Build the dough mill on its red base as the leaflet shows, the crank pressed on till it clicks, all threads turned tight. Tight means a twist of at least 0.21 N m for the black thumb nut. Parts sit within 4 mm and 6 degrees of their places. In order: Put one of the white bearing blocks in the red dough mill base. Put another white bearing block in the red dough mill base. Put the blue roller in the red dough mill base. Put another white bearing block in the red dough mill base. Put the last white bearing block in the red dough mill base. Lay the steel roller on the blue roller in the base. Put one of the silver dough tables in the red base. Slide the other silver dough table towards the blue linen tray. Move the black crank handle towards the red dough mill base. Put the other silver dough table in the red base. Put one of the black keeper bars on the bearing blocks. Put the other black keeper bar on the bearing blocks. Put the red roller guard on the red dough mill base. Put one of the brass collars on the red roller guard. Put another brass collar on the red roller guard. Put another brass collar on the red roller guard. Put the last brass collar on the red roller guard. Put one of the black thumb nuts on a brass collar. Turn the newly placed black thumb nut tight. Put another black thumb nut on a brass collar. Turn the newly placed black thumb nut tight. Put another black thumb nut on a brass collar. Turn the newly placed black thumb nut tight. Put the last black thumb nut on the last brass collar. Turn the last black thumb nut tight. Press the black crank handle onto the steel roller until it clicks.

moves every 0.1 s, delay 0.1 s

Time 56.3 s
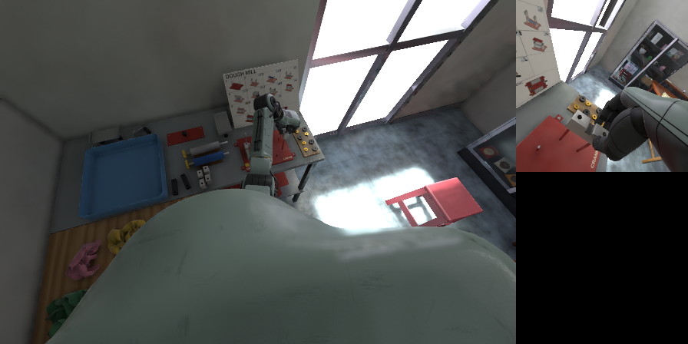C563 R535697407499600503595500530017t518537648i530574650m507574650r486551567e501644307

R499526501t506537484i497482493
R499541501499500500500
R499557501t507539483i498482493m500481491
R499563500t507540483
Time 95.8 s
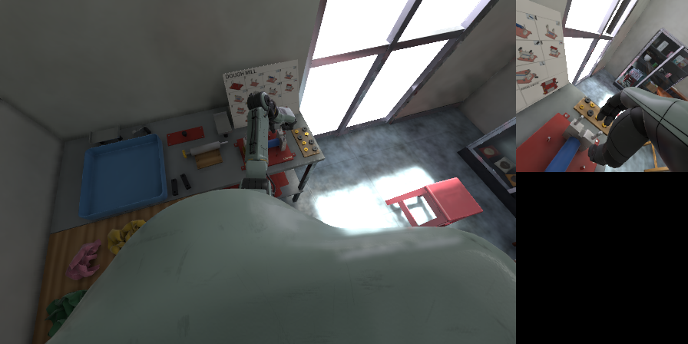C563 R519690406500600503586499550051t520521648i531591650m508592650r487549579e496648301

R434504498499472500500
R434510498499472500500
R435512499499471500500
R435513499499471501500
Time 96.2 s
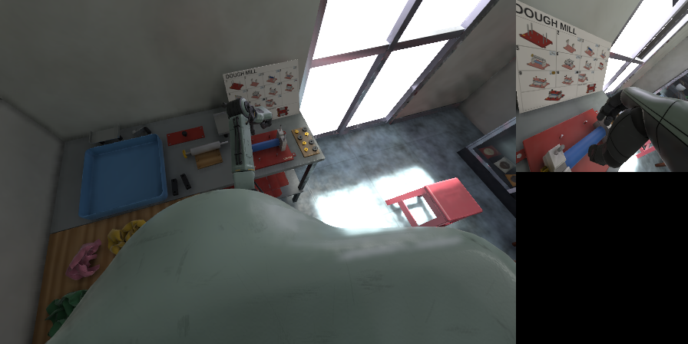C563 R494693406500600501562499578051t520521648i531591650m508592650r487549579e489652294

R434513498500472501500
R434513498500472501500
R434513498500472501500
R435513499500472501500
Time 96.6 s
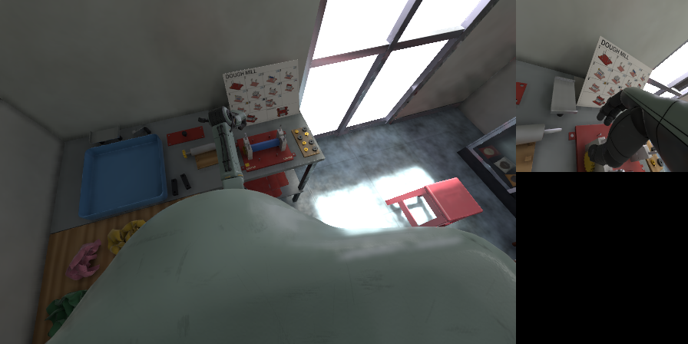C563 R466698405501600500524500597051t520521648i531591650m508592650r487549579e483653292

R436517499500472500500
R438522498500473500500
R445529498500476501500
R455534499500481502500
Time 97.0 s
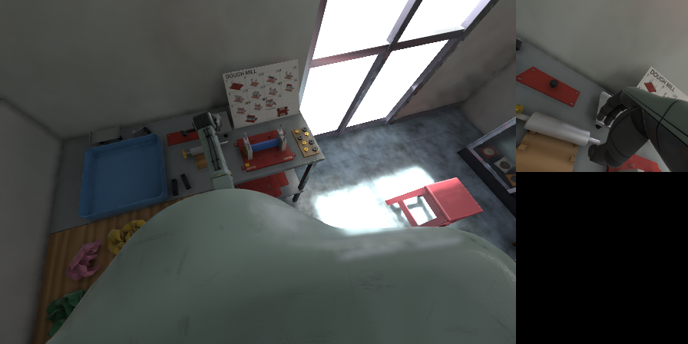C563 R436708405502600500479501598051t520521648i531591650m508592650r487549579e477649296

R472532499500488502500
R487525499501494501500
R496514500
R500505499
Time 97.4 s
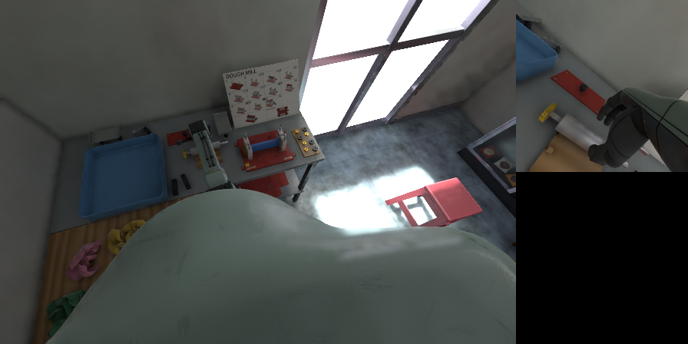C563 R428719404502600500467501595051t520521648i531591650m508592650r487549579e474647299

hold
hold
R501503500
R502506500500500501500
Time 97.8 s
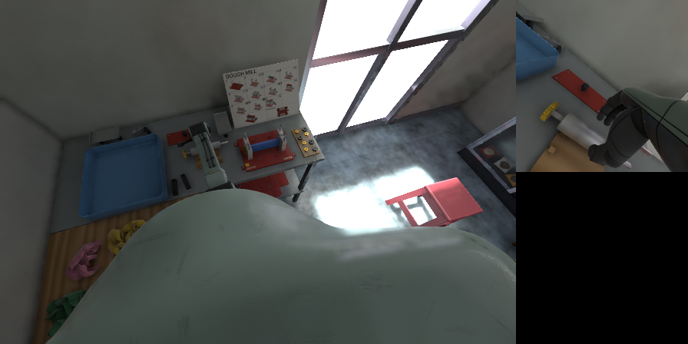C563 R428720404501600500467500595051t520521648i531591650m508592650r487549579e474647299

R502514500
R501523500
R500523500
R499518501500500500500
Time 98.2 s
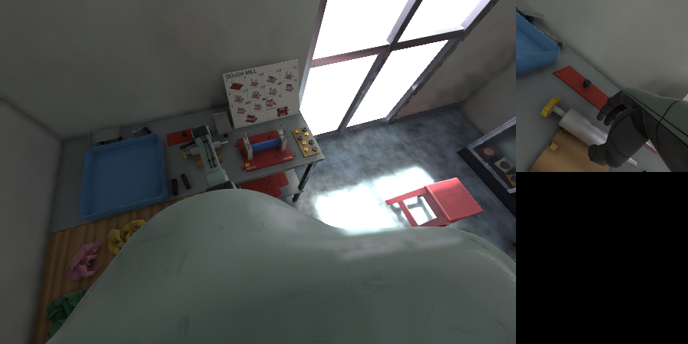C563 R428728404500600500467500595051t520521648i531591650m508592650r487549579e474645301

R500510500
hold
hold
hold
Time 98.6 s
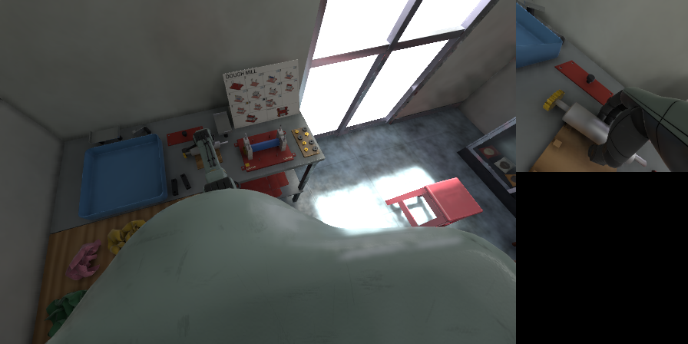C563 R428730404500600500467500595051t520521648i531591650m508592650r487549579e473645302

Rt500501500i500498500m500498500
Rt500505500i500494500m500495500
Rt500508500i500491500m500492500
Rt500510500i500495500
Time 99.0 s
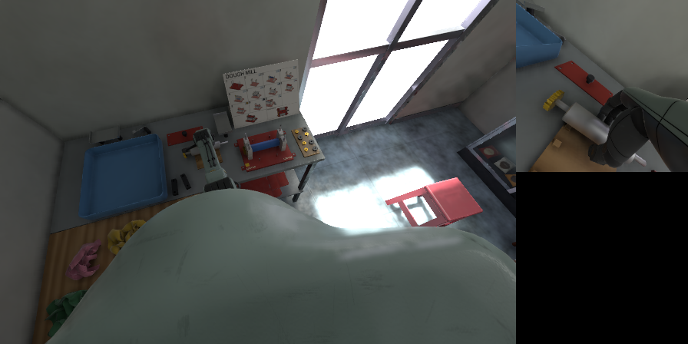C563 R428730404500600500467500595045t520524648i531587650m508588650r487549579e473645302

Rt500503500i500499500m500495500
Rt500505499i499495499m500497499
Rt502521494i498486497m499489496r500500497
Rt503536488i498479494m499482493r500500496
R500498500t504540485i498478493m499481492
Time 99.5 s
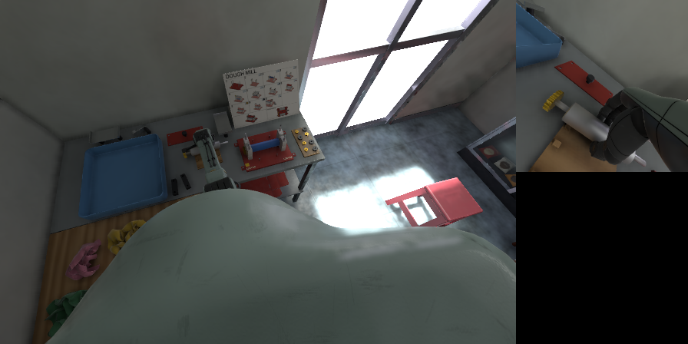C563 R428730404500600500467500595036t520529648i530584650m508584650r487549578e473645302

R500487500t504540485i498477493m499479492r500500497
R502474500t504540485r500500497
R507461501r500500497
R514452501t504539486i497479494m499481493r500501497
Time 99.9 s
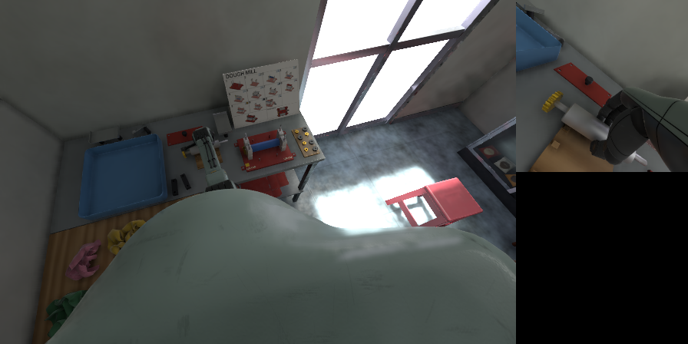C563 R429724404500600500467500595035t519529648i531583650m508583649r487549573e476648298

R524450501t504536487i497481494m499483494r500501497
R536451502500501500500t503533489i498482495m499485495r500501497
R547457502t503530490i498484495m499486495r500501497
R552463502t503529491i499484496m499487496
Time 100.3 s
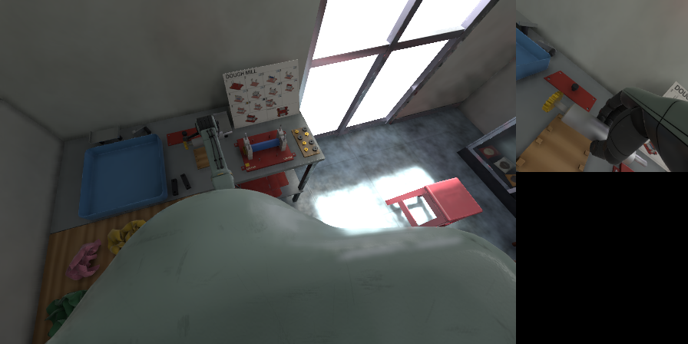C563 R445702404500600501468499595035t519528649i531583650m508583649r487550569e482651294

R557469502499501500500t503528492i498485496r500501498
R559473502r500501499
R560476502t503527492
R561477502499501500500m500488496
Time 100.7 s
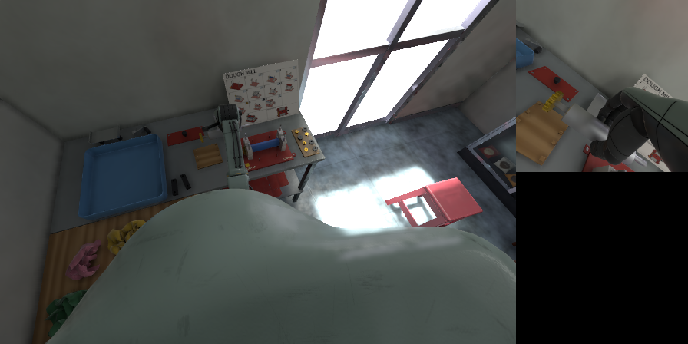C563 R470691405500600500469500595036t520528649i530583650m508583650r487551567e492652294

R562480502t503529492m500487496
R563485502500501500500t503531490i499484495m500486495
R559497502t503532490i499483496
R552511501
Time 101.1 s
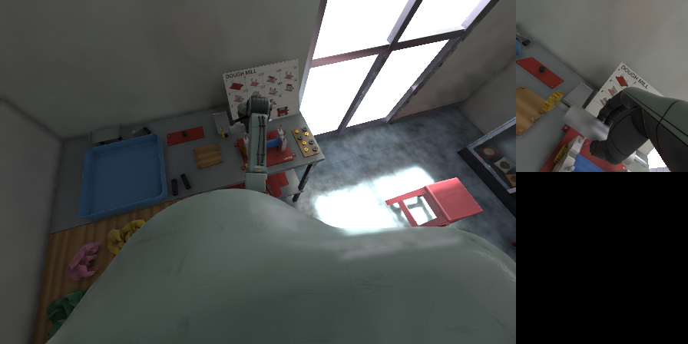C563 R494686405499600500471500596036t520528649i531582650m508583650r487551567e502651295

R539526501500501499500
R526538500
R514538499t503530491i498485495
R506529500t503529492i498485496m499487496
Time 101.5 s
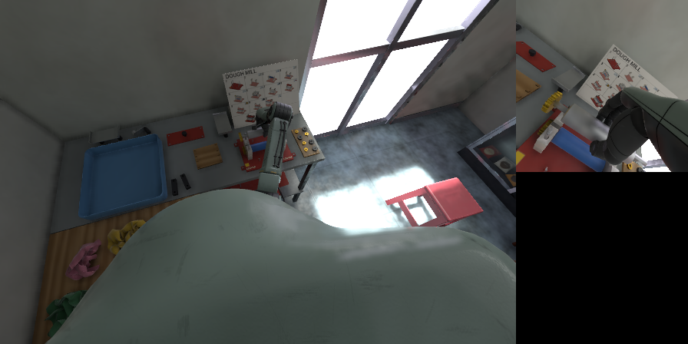C563 R510702405500600499471500596036t520528649i531582650m509583650r487551567e506652294

R501516500t502528492
R500505499
Ri498486496m499488496
Rt503528492
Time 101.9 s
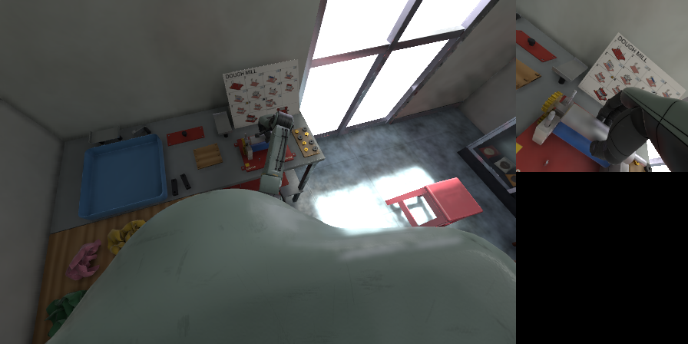C563 R511706406500600500471500596036t519528649i531582650m508583650r487551567e506652294

hold
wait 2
R499497499
hold
hold
